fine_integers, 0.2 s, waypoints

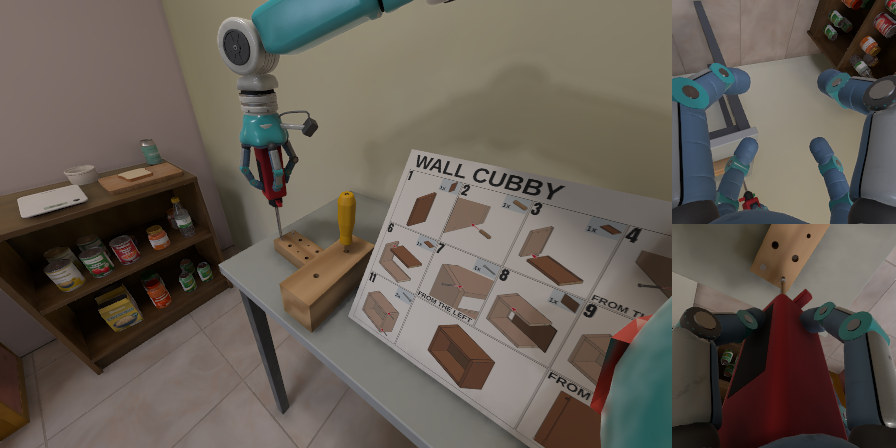R 581 -220 182, 1 -1 -100, 9 100 -1, 35, tips 0 -25 122, 24 0 123, 0 23 123, -25 0 123. L 464 273 164, 53 -24 -82, 42 91 1, 64, tips 0 39 123, 39 0 123, 0 -39 123, -39 0 123. Base. Head -37 34. Camera 146 -53 375, 67 -50 -55, -60 -80 0
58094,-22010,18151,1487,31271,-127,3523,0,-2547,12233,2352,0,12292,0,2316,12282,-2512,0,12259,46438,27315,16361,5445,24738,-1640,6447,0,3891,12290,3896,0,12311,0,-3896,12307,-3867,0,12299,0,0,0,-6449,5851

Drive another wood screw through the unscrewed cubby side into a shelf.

58013,-22141,17578,1499,31302,-153,2024,0,236,10609,-1448,-100,9592,0,-1375,9701,1288,-100,9759,46491,27282,16359,5448,24745,-1638,6473,0,3889,12278,3932,0,12326,0,-3929,12289,-3946,0,12286,0,0,2,-6449,5855
